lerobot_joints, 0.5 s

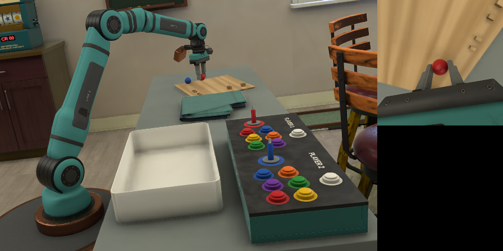R joints -39 28 78 0 74 -94, 731 545 804, 0 -1 -100, -73 -69 1, 34. Base. Camera 393 -1473 1238, 11 94 -32, 98 -16 -12
{"j1.pos": -39.2, "j2.pos": 28.3, "j3.pos": 77.8, "j4.pos": -0.2, "j5.pos": 73.9, "j6.pos": -94.2, "grip.pos": 31, "forward.pos": 0.0, "left.pos": 0.0, "turn_left.pos": 0.0}

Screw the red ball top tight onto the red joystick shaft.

{"j1.pos": -34.0, "j2.pos": 21.2, "j3.pos": 78.6, "j4.pos": -0.1, "j5.pos": 80.2, "j6.pos": -99.4, "grip.pos": 26, "forward.pos": 0.0, "left.pos": 0.0, "turn_left.pos": 0.0}
